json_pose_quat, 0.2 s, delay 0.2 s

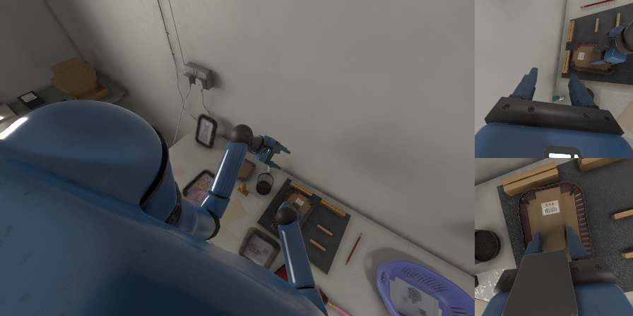R 494 19 893, 57 -6 -82, -9 -100 0, 49. L 539 163 1140, 48 -57 -67, -82 -1 -58, 62. Base. Camera 87 44 1746, 46 36 -81, 61 -79 0
{"right": {"position": [0.494, 0.019, 0.893], "rotation": [0.015, 0.952, -0.045, 0.301], "gripper": 0.049}, "left": {"position": [0.539, 0.163, 1.140], "rotation": [0.003, -0.582, 0.703, -0.408], "gripper": 0.062}, "base": [0.000, 0.000, 0.000]}

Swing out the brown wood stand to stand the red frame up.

{"right": {"position": [0.493, 0.018, 0.892], "gripper": 0.028}}
